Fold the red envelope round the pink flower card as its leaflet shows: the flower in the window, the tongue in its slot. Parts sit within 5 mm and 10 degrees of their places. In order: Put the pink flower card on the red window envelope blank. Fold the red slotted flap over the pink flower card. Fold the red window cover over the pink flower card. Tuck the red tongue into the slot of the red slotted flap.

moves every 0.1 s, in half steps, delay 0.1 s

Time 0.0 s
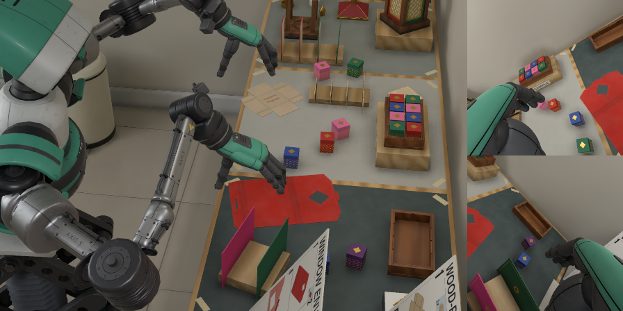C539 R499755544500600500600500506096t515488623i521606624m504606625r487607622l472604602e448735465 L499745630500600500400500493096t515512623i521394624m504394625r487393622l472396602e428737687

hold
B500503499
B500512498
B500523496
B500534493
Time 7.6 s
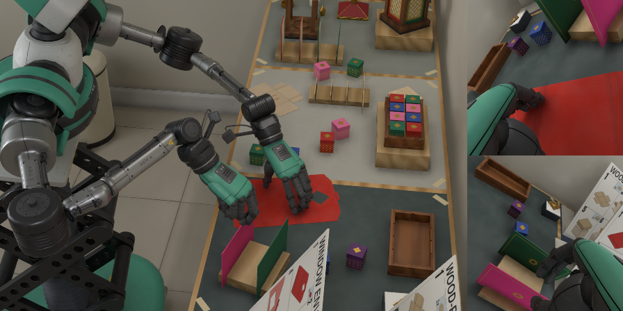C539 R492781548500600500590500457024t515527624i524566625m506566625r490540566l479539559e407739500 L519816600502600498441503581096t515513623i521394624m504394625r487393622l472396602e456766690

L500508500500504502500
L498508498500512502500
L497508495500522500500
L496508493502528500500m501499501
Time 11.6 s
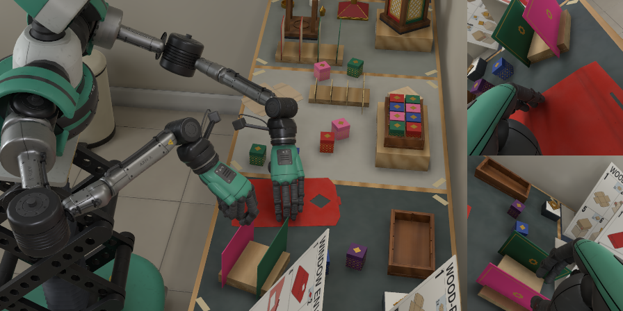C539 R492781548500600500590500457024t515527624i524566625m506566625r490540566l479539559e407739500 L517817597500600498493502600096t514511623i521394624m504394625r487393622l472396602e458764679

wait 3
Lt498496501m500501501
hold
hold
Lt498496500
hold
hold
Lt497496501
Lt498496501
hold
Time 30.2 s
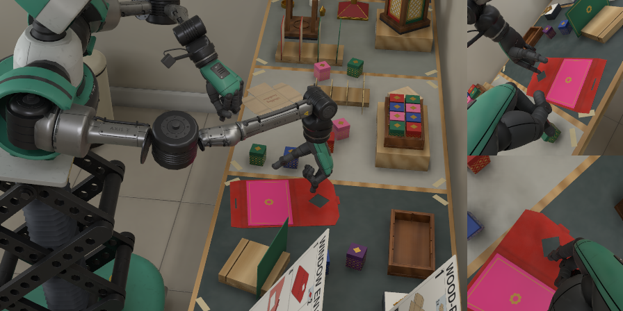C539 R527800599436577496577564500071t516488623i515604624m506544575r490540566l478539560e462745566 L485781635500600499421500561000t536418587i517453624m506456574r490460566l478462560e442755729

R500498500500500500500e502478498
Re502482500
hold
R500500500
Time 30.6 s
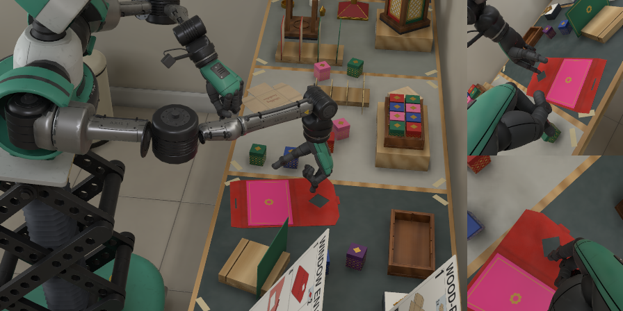C539 R527800599436576496577564500071t516488623i515604624m506544575r490540566l478539560e462741565 L485781635500600499421500561000t536418587i517453624m506456574r490460566l478462560e442755729

hold
hold
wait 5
R496500499502494500500t500508502i500498501
R493500497504488501500t500514502i500492501 Lt499499500
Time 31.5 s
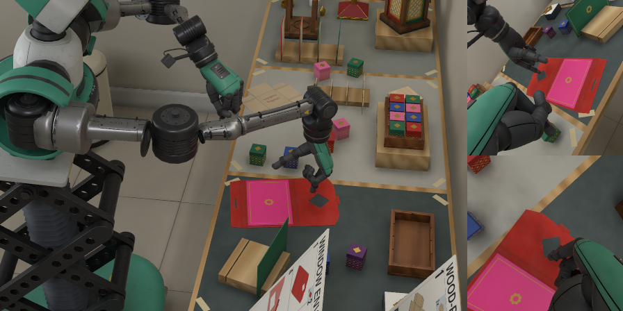C539 R527800599436577496577564501071t516488623i515604624m506544575r490540566l478539560e462741566 L485781635500600499421500561000t536418587i517453624m506456574r490460566l478462560e442755729

R489500494508480500500t500516499i500488501
R484500493510472500500t499513494i499487497e496498464
R480502494512468499500t499511487i499489491
R480502494513466501500t500511485i500488484
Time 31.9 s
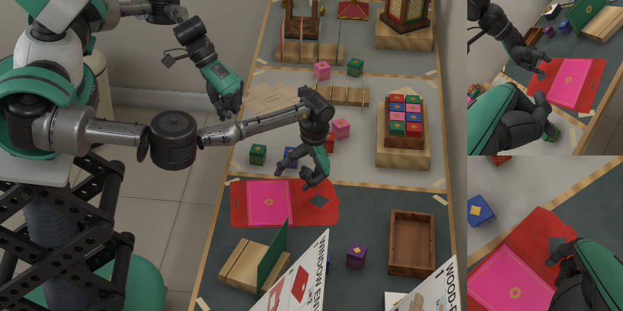C539 R524801598437577490575564517044t515507621i515589624m506544575r490540566l478539560e461741560 L485781635500600499421500561000t536418588i517453624m506456574r490460566l478462560e442755729

R480500494513464501500t501510488i501489485
R480500494513464501500t502513493i502490491
R480502494512464499500t501509497i502490497
R478502494512464499500t501504500
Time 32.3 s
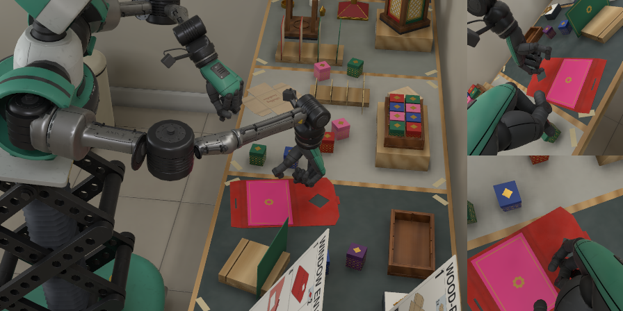C539 R520801596440578481567561542023t517521607i516574608m506544575r490540566l478539560e460742554 L485781635500600499421500561000t536418588i517453624m506456574r490460566l478462560e442755729

R478502494513464501500t501505500
R480502494513464501500t500502500i499500500
R480502492513464501500t499498499i500498499m500500498r500501499l500500499
R478500494513464501500t499498500i500498500m500500499r500501500
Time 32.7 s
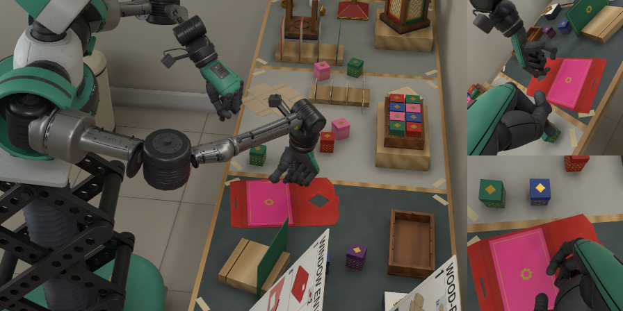C539 R516802595447580473552557564015t517526606i517569607m506544575r490540566l478539560e459744549 L485781635500600499421500561000t536418588i517453624m506456574r490460566l478462560e442755729

R478502492513464501500t500503500i500497500e494502483
R480502492512464499500t501504501i500498501m500500501r500500501l501500500e494500483
R480500492512466499500t501500500i500499500
R480500494513466501500t500501499i500497499m500500499r500500499l500500499
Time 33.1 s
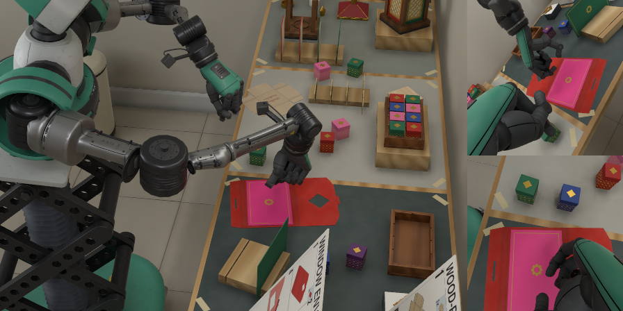C539 R512803593455583467533550580013t517527607i517566608m506543574r490541566l479539559e457745545 L485781635500600499421500561000t536418588i517453624m506456574r490460566l478462560e442756729

R478502494513464501500t500499500i500499500m500500501r499500500l500500501
R480502492513464501500t500502499i500498499m500500499r500500499l500500499 L502500500
R478502492513464501500t500501501i500501501m500500501r500500501l500500501 L507508492500498498500
R478500492513464501500t500501500 L515518483499496496500
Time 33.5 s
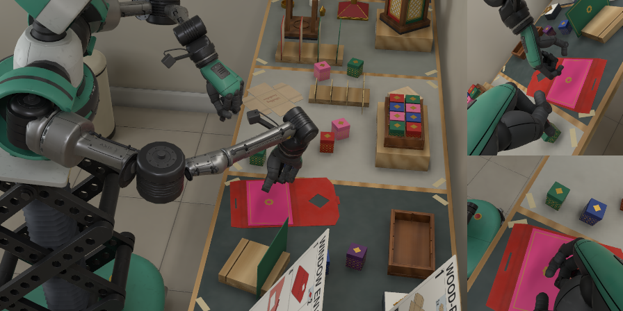C539 R508803591463586464509542590012t517527606i518565607m506543574r490540566l479539559e456747543 L485781635500600499420501561000t536418588i517453624m506456574r490460566l478462560e443755729

R480502492513464501500 L528534469496492493500
R480502492513466501500 L540546459494490491500
R480502492513464501500 L547554453492488490500
R479500490512464499500e494500489 L548556449491488488500e513530458
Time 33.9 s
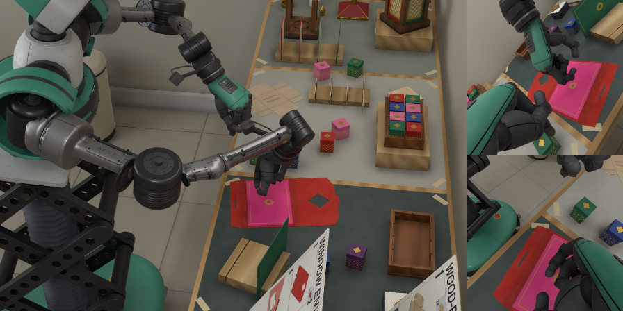C539 R504804590473589464485533593012t517528606i518566608m506543574r490541567l478539560e454749540 L492789628505600497417506556000t536418588i517453624m506456574r490460566l478462560e445760724

R479500490512464499500e494498489 L548558449493488485500
R478500492513464501500e494500491 L548556449493488485500
R478504492513466501500 L546560449491488486500
R479504490513466501500 L545558453491488488500
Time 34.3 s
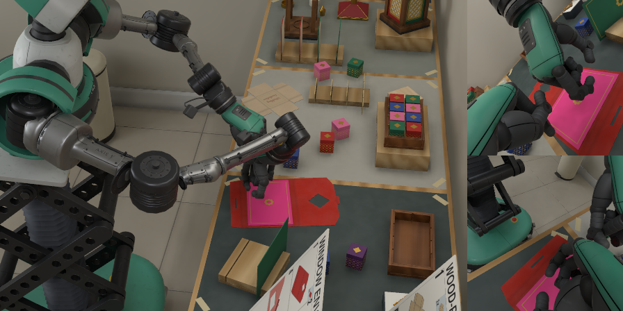C539 R500804588482592466460525588012t517528606i518566608m506543574r490541567l478539560e453749538 L503802617515599493414517548000t536418588i517453624m506456574r490460566l478462560e448766714

R479502490513464501500 L534552466494490491500
R478500492511464502500 L520546479496494493500
R480500492510464500500 L510534490
R479500490512464499500 L503520497
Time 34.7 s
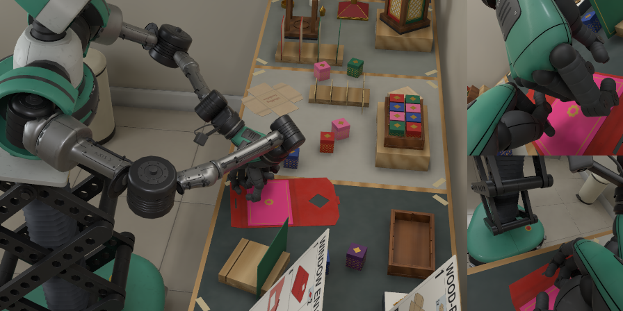C539 R496805586490595471438517576012t517528606i518566608m506543574r490541567l478539560e452750536 L509813610521597490412523542000t536418588i517453624m506456574r490460566l478462560e448773706

R479502490513464501500 L500508500
R479504490513464501500
R482506492511468502500
R484512491510470500500
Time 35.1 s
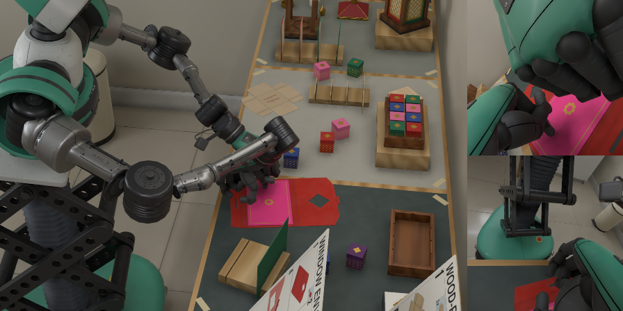C539 R492805584497598478419510558012t517528606i518566608m506543574r490541567l478539560e450752534 L509814610522597490413524542000t536418588i517453624m506456574r490460566l478462560e447775706

R487526495508478500500e497504495
R491536496504486501500
R498534498
R498528500
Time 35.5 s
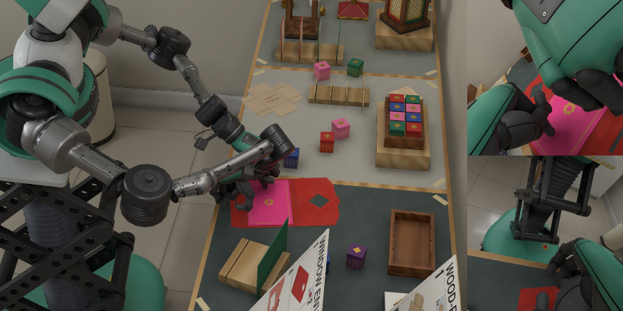C539 R489811583499599483412508547012t517528606i518566608m506543574r490541567l478539560e449753533 L509814610522597490413524542000t536418588i517453624m506456574r490460566l478462560e447775706

R498516502
R500504500
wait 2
R500500500 L500500500
L500506500
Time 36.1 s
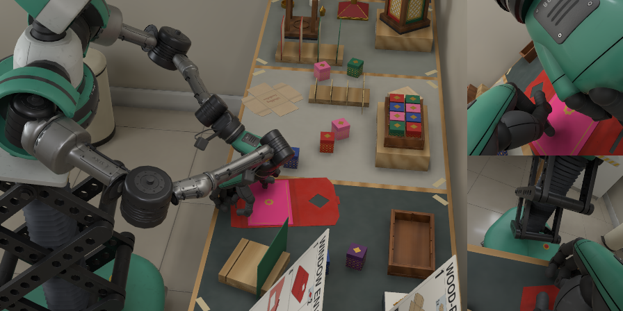C539 R489814583499599483412507547012t517528606i518566608m506543574r490541567l478539560e449755533 L509814610522597490413524542000t536418588i517453624m506456574r490460566l478462560e447775706

L500510500
L500514500
L500514500
L498518500
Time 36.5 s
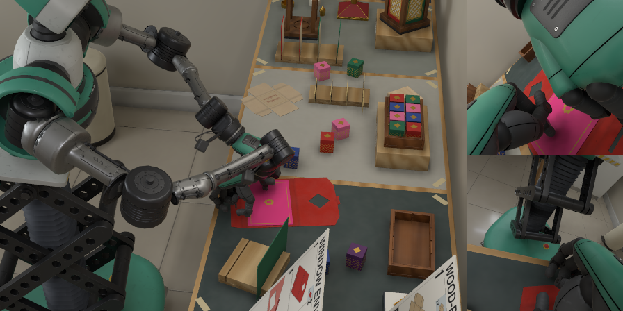C539 R489814583499598483412508547012t517528606i518566608m506543574r490541567l478539560e449755533 L509816610522597489413525542000t536418588i518454624m506456574r490460566l478462560e447775705

L498520500
L498522500
hold
L496524501
hold
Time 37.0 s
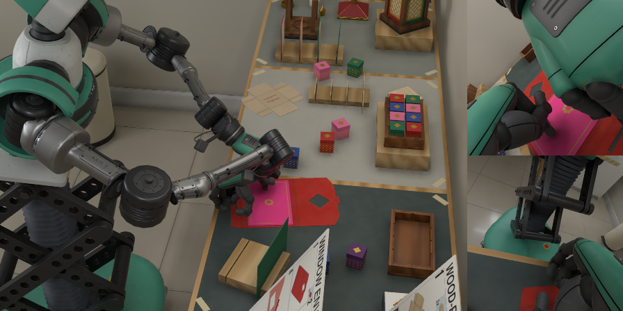C539 R489814584499598483412508547012t517528606i518566608m506543574r490541567l478539560e449755534 L509816610523597489413525542000t536418588i517454624m506456574r490460566l478462560e446776705

L495524503
L493524504
hold
hold
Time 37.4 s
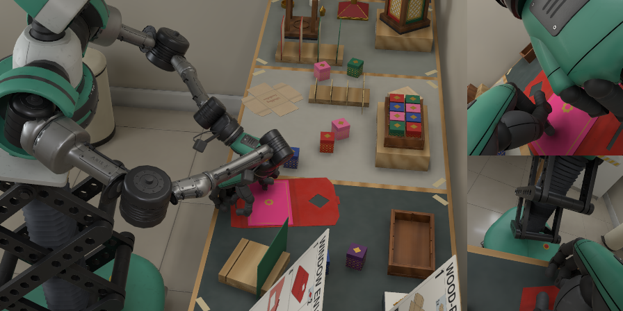C539 R489814583499598483412508547012t517528606i518566608m506543574r490541567l478539560e449755534 L509816610523597489413526542000t536418588i517452625m506456574r490460566l478462560e446776706

hold
R504504499
R503508497
R505516497500498500500
R507520494
R505518497
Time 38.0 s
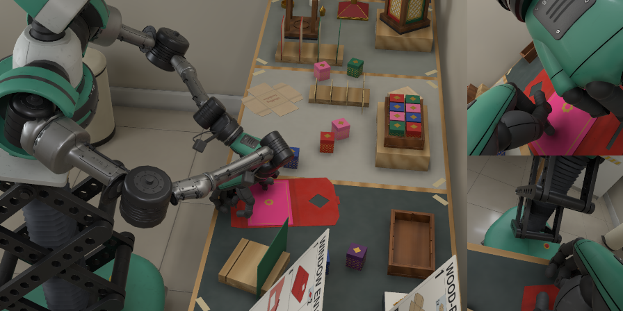C539 R490816583500598483412508546012t517528606i518566608m506543574r490541567l478539560e449755534 L509816610523597489413526542000t536418588i517452625m506456574r490460566l478462560e446776706

R503512497
hold
hold
hold
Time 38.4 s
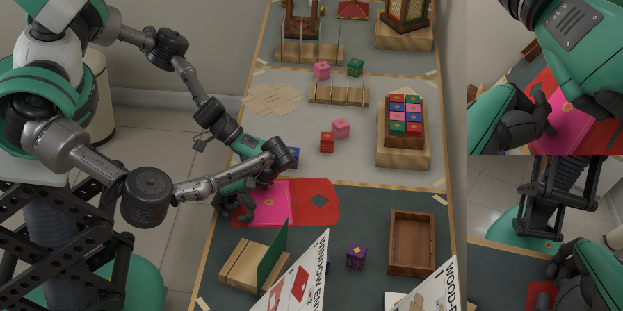C539 R490818583500598483412508546012t517528606i518566608m506543574r490541567l478539560e449756535 L509816610523597489413526542000t536418588i517452625m506456574r490460566l478462560e446776706

hold
hold
R504502499
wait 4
R504502499
R504504499
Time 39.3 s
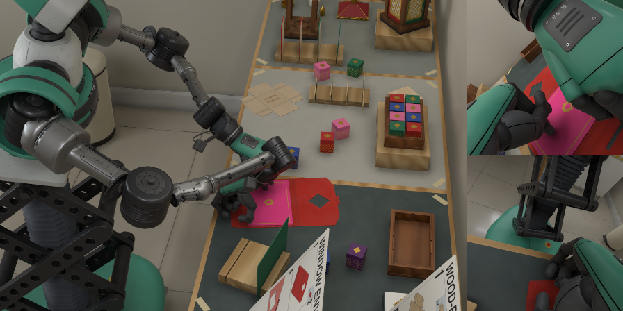C539 R490819583500598483412508546012t517528606i518566608m506543574r490541567l478539560e449756535 L509816610523597489413526542000t536418588i517452625m506456574r490460566l478462560e446776706

R502504500
R502504500
R502504500
R502504500
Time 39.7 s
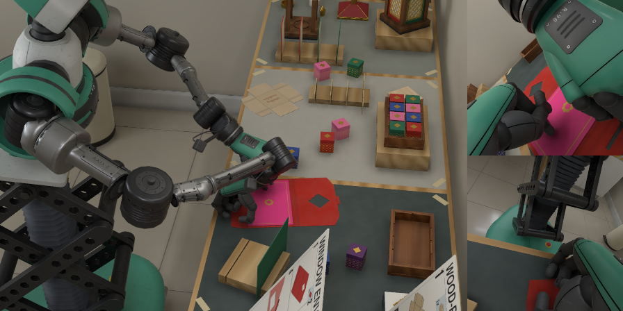C539 R491819583500598483412508546012t517528606i518566608m506543574r490541567l478539560e449757535 L509816610523597489413526542000t536418588i517452625m506456574r490460566l478462560e446776706

R502504500
R502504500
R502506500
hold
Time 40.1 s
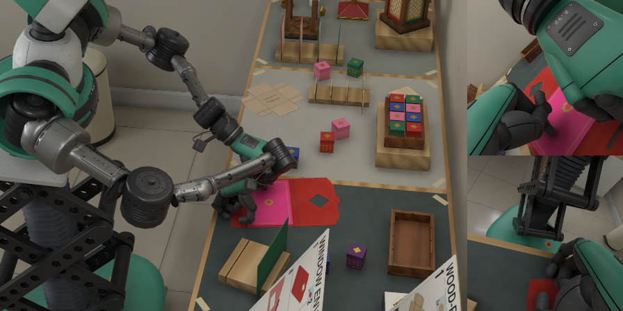C539 R490820583500598483411508546011t517528606i518565608m506543574r490541567l478539560e449757535 L509816610523597489413526542000t536418588i517451625m506456574r490460566l478462560e446776706

R502500500
R502500498
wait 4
R504502499
R506504499
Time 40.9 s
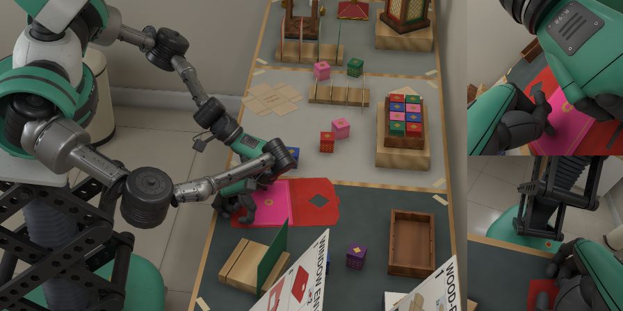C539 R490820582500598483412508546012t517528606i518566608m506543574r490541567l478539560e449757535 L509816610523597489413526542000t536418588i517451625m506456574r490460566l478462560e446776706

hold
Ri499500500
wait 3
R504502499
hold
R506502499
hold
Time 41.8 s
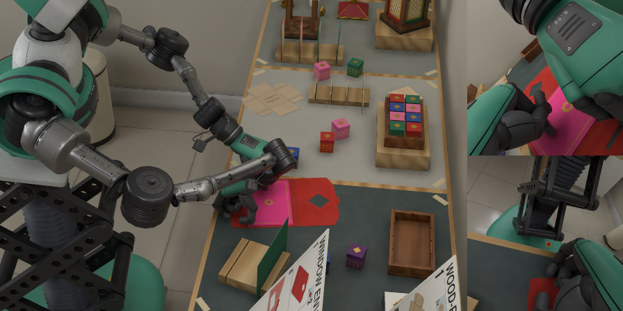C539 R491820582500598483411508546012t517528606i517566608m506543574r490541567l478539560e450757535 L509816610523597489413526542000t536418588i517451625m506456574r490460566l478462560e446776706

R506502501
R506504501
R502502500
Ri500498500
Ri500498500
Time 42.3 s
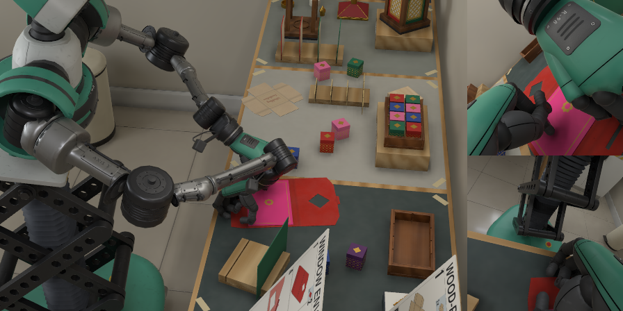C539 R491820582500598483411508546012t517528606i517567608m506543574r490541567l478539560e450757536 L509816610523597489413526542000t536418588i517451625m506456574r490460566l478462560e446776706

hold
Ri500498500
hold
L498526502
R506504499
R506504501
R508502500
Ri500497499
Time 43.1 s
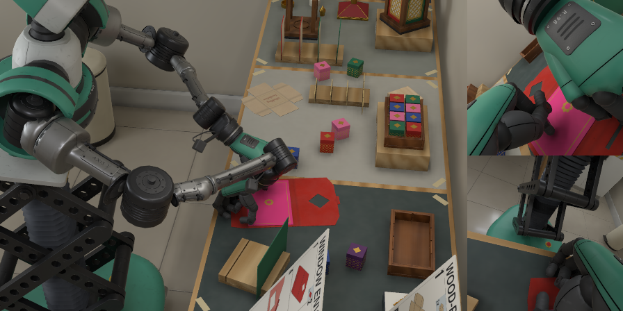C539 R491820582500598483411508546012t517528606i517566608m506543574r490541567l478539560e450757536 L509816610523597489413526542000t536418588i517451625m506456574r490460566l478462560e446776706

R508500500
R506498501
R506496501
R506494501i500496499
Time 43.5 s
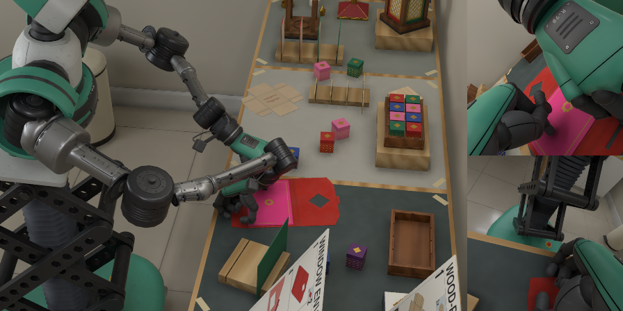C539 R491819582500598483411508546012t517528606i517567608m506543574r490541567l478539560e450757536 L509816610523597489413526542000t536418588i517451625m506456574r490460566l478462560e446776706

hold
hold
Ri500495498
hold
hold
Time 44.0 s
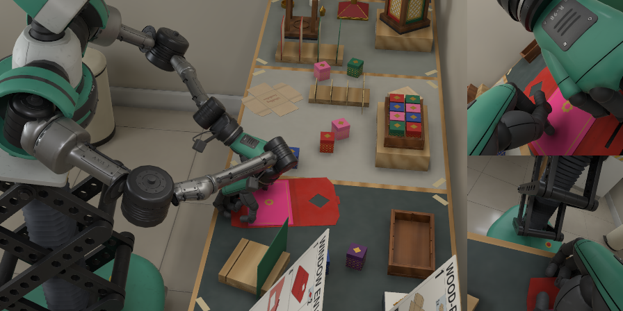C539 R491819582500598483411508546012t517528606i517567609m506543574r490541567l478539560e450756536 L509816610523597489413526542000t536418588i517451625m506456574r490460566l478462560e446776706

R506498501
R508494500i500495497
R510490500
R512490499
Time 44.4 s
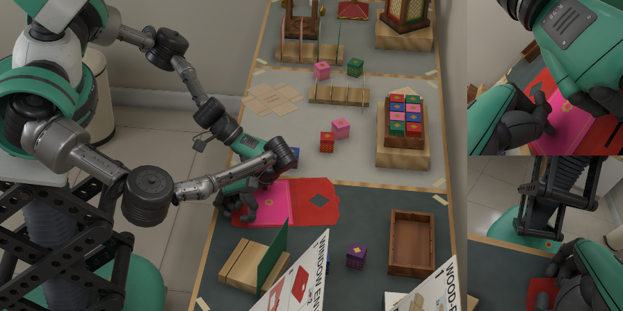C539 R491818582500598483411508546012t517528606i517566608m506543574r490541567l478539560e450756536 L509816610523597489413526542000t536418588i517451625m506456574r490460566l478462560e446776706

R513490501i500495498
R515490501
R516490501i500496499
R518492500
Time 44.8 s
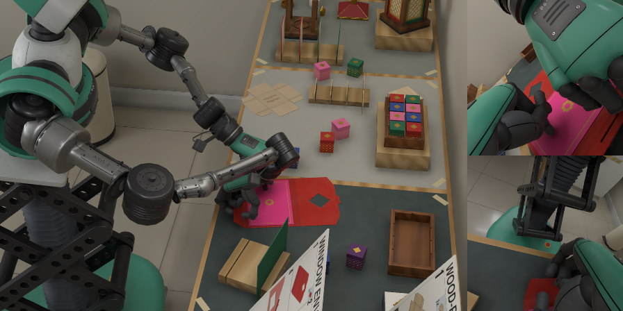C539 R493816582500598483411508546011t517528606i518565607m506543574r490541567l478539560e450755536 L509816610523597489413526542000t536418588i517451625m506456574r490460566l478462560e446776706

R520494500i500497500
R520498500
R512504499i499502501
R502512500i499503501
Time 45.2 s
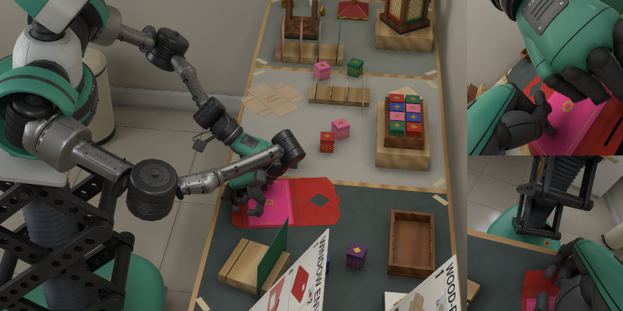C539 R496814583500598483412508546010t517528606i518562606m506543574r490541567l478539560e452755539 L509816610523597489413526542000t536418588i517451625m506456574r490460566l478462560e446776706

R496516499
R494514499
hold
hold
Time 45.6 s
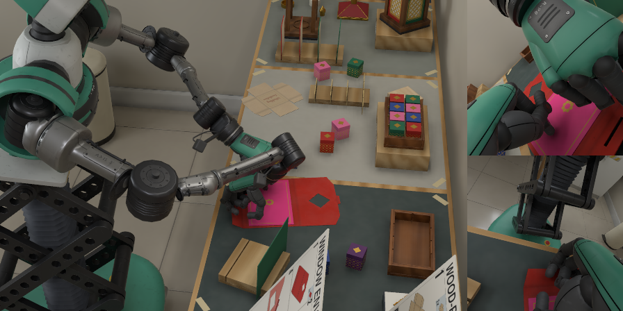C539 R495816583500598483411508546011t517528606i518565607m506543574r490541567l478539560e452756538 L509816610523597489413526542000t536418588i517451625m506456574r490460566l478462560e446776706

hold
R494500499
R485500499500498500500
R481502498
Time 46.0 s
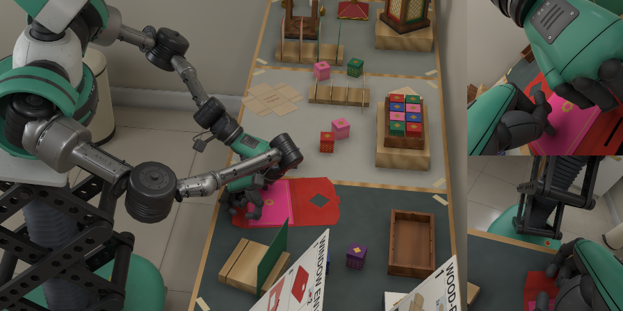C539 R494816583500598483411508546011t517528606i517565607m506543574r490541567l478539560e451756538 L509816610523597488413526542000t536418588i517451625m506456574r490460566l478462560e446776706

R481506498
R485510499500500502500
R492514500
R498514500
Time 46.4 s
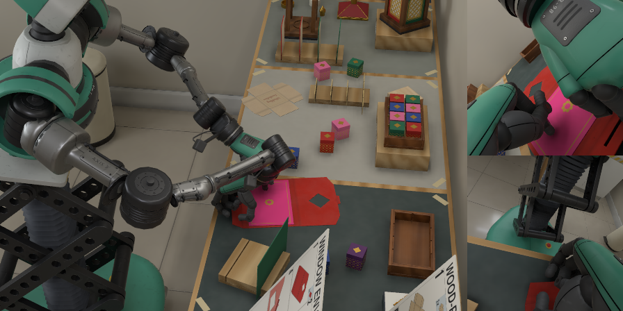C539 R490818582500598483411508545011t517528606i517565607m506543574r490541567l478539560e449757535 L509816610523597489413526542000t536418588i517451625m506456574r490460566l478462560e446776706

R504512499
hold
hold
hold
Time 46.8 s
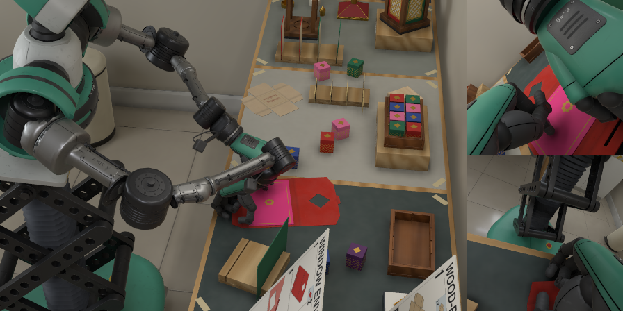C539 R490819582500598483411508545011t517528606i517565607m506543574r490541567l478539560e449758535 L509816610523597489413526542000t536418588i517451625m506456574r490460566l478462560e446776706

hold
R502502500
hold
R502502502
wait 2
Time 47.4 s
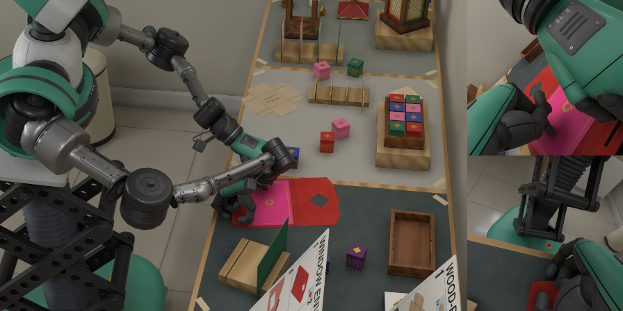C539 R490820583500598483411508545011t517528606i517565607m506543574r490541567l478539560e449758535 L509816610523597489413526542000t536418588i517451625m506456574r490460566l478462560e446776706

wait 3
R504502499
R506502499
hold
R506500499
hold
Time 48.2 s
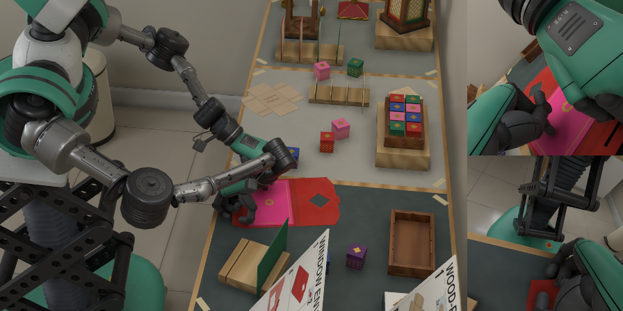C539 R491820583500598483411507545011t517528606i517565607m506543574r490541567l478539560e449758536 L509816610523597489413526542000t536418588i517451625m506456574r490460566l478462560e446776706

hold
R504502499
R506502501
R506502501
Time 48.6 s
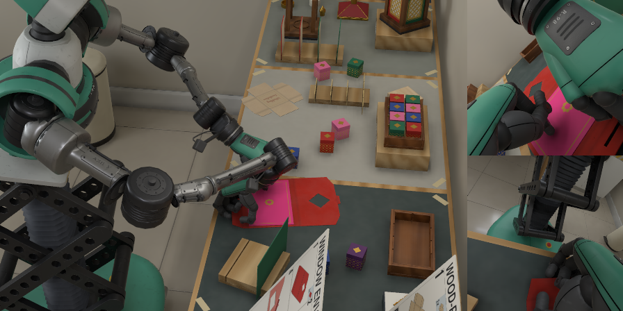C539 R491820582500598483411508545011t517528606i517565607m506543574r490541567l478539560e449758536 L509816610523597489413526542000t536418588i517451625m506456574r490460566l478462560e446776706

hold
R504500499
hold
R504502499
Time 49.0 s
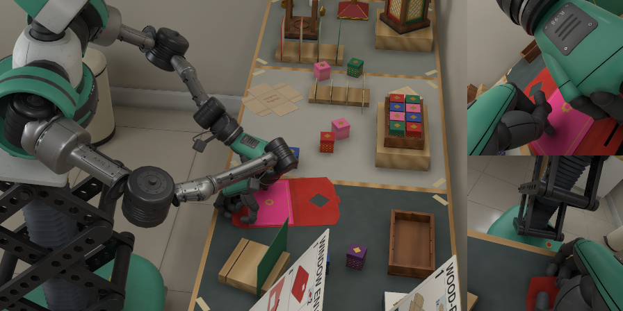C539 R492819583500598483411508545011t517528606i517566608m506543574r490541567l478539560e450757536 L509816610523597489413526542000t536418588i517451625m506456574r490460566l478462560e446776706

hold
hold
hold
R504500499
R506498501
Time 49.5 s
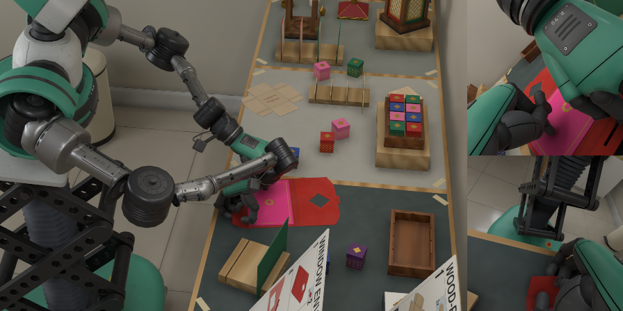C539 R492820583500598483411508545012t517528606i517566608m506543574r490541567l478539560e450757537 L509816610523597489413526542000t536418588i517451625m506456574r490460566l478462560e446776706

R508496500
R510494500
R508492500
R508492500
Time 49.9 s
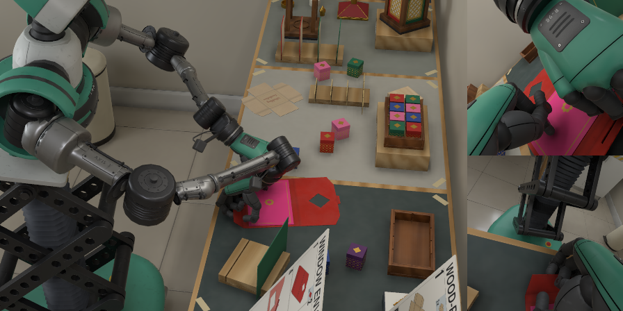C539 R493818583500599483411508545012t517528606i517566608m506543574r490541567l478539560e450757537 L509816610523597489413526542000t536418588i517451625m506456574r490460566l478462560e446776706

R510494500
R510496500
R510498500
R510498500
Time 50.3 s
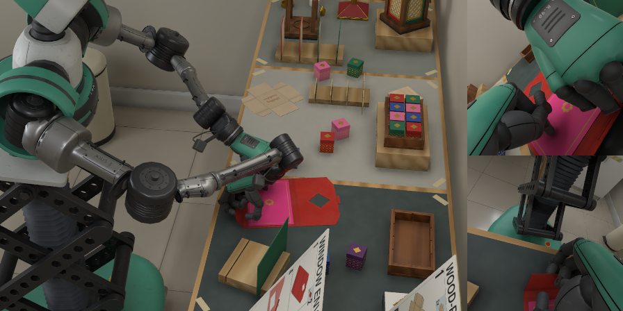C539 R494817583500598483411507545012t517528606i517566608m506543574r490541567l478539560e451756538 L509816610523597489413526542000t536418588i517451625m506456574r490460566l478462560e446776706

R510498500
R508500500i500499500
R506502499
hold
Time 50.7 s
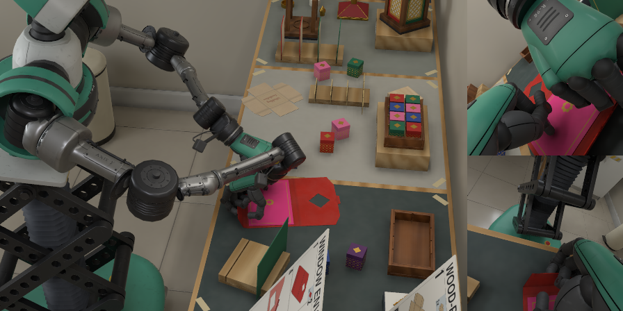C539 R496816583500599483411508545012t517528606i517566608m506543574r490541567l478539560e452756539 L509816610523597489413526542000t536418588i517451625m506456574r490460566l478462560e446776706

hold
Rt500505500
Ri500499499
hold
Ri500499500
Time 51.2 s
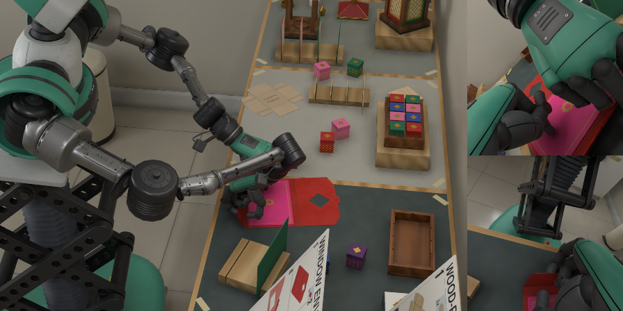C539 R496816583500599483411508545009t517531606i517566608m506543574r490541567l478539560e452756539 L509816610523597489413526542000t536418588i517451625m506456574r490460566l478462560e446776706

hold
Rt500501500i500499500
hold
Rt500501500
